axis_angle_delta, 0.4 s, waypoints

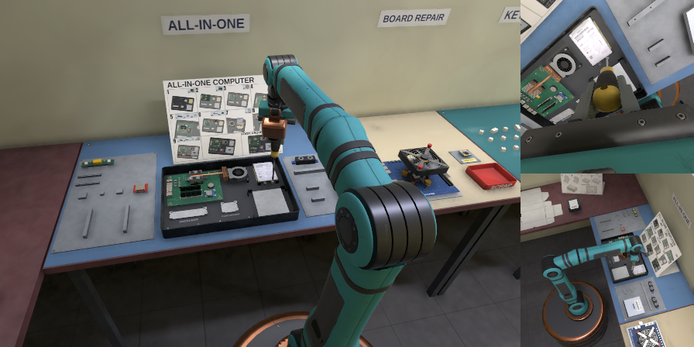R 563 81 189, 0 0 -100, -24 -97 0, 31. Camera -293 213 786, 75 -8 -65, -7 -100 3

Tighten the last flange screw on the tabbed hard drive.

position: -0.2 -0.3 -0.9; rotation: 0.00 0.00 -1.00 34.0; gripper: 2.1
